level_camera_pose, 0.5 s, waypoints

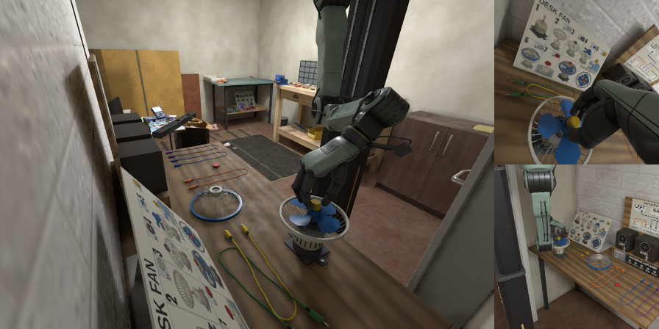R 186 337 461, 0 100 0, -99 0 -11, 26, tips 19 34 148, 31 79 150, 8 78 150, -13 51 67. Camera 1301, 1 46 89, 100 -3 0
R547584365500600500401500489026t500500500i500500500m500500500r500500500

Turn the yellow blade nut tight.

R546585365500600501419501441028t500499500m500501500r500498511
